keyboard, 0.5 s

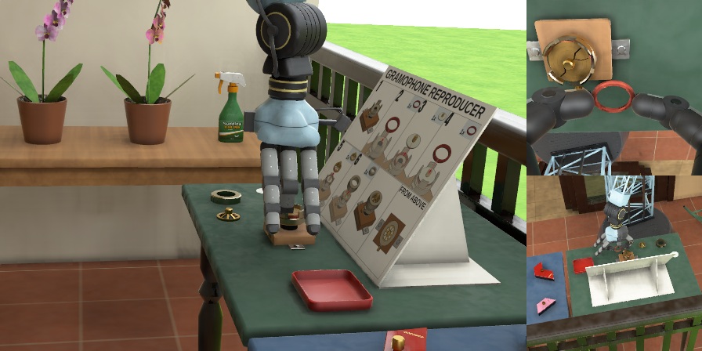R 47 385 1235, -1 100 0, 14 0 -99, 33, tips 0 -30 158, 30 117 163, 0 26 160, -30 119 161. Camera 453, 1 26 96, 100 -5 0

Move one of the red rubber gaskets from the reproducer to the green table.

> a29 f29 s70 k1 e9 x2
